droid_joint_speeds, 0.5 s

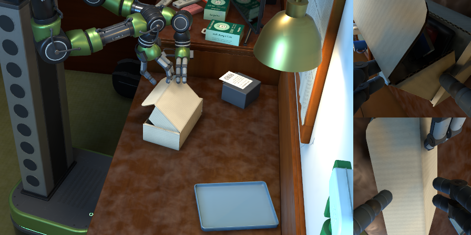R joints -45 -2 102 10 -109 50, 382 39 889, 45 -2 -89, 89 -4 45, 48, tips 0 -33 145, 12 33 146, -12 32 146. L joints 6 -10 93 13 -76 -83, 437 124 832, 27 -77 -58, -9 58 -81, 65, tips 0 42 146, 12 -41 147, -12 -41 147. Torso joints 733. Base. Camera 916 -1475 1955, -23 76 -61, 94 33 4

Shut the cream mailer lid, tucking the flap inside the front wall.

[0.06, 0.06, -0.20, -0.01, 0.12, -0.08, 0.62, 0.000, 0.000, 0.000, 0.000, 0.000, 0.000, 0.000, 0.000, 0.000, 0.00, 0.00, 0.00, 0.00, 0.00, 0.00, 0.49, 0.000, 0.000, 0.000, 0.000, 0.000, -0.002, 0.000, 0.000, 0.000, 0.000, 0.000, 0.000, 0.000]
